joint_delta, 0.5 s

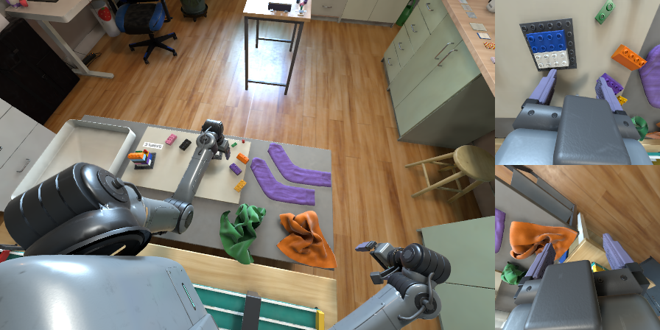R joints 20 -7 8 87 -31 -108 25, 530 -210 194, 0 0 -100, 0 -100 0, 94. L joints 3 3 39 87 2 -92 -8, 366 511 78, 0 0 -100, 54 -84 0, 77. Torso joints 558. Base. Head 53 64. Camera 197 50 910, 26 35 -90, 80 -60 0

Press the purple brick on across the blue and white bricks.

L469474409536436502443501 B500500500
